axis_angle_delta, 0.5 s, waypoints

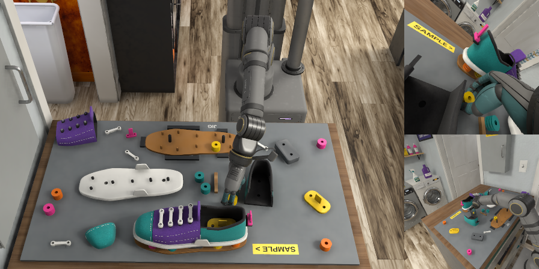R 612 -94 888, 0 0 -100, 88 -47 0, 22, tips 13 21 105, 17 56 106, 3 56 105. Base. Camera 1361 -174 1997, -67 -1 -75, -2 100 1

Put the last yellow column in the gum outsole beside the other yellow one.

position: -0.4 -0.1 2.2; rotation: -0.02 -0.68 -0.73 0.7; gripper: 0.6; thumb: 0.1 1.6 -0.5; index: 0.0 -0.9 -0.3; middle: 0.1 -0.7 -0.2
base: 0.0 0.0 0.0
